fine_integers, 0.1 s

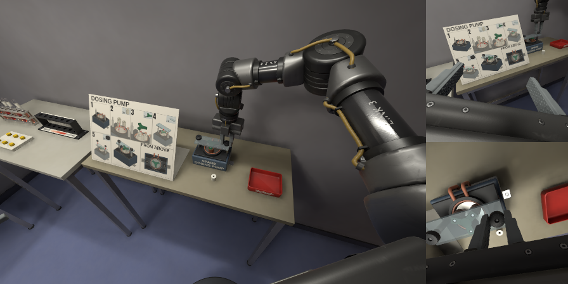R 593 -194 989, 0 0 -100, -58 -82 1, 25. L 446 467 1083, 63 -76 -15, -76 -56 -34, 110. Head -14 44. Camera 129 -20 1467, 70 -17 -70, -24 -97 0
59322,-19385,98892,29898,-9494,-45,2460,44616,46736,108327,17633,-12420,17830,11000,-2433,7694

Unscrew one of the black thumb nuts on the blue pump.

59361,-19268,98880,30666,-6583,-39,1336,44624,46787,108298,17648,-12404,17836,11000,-2431,7694
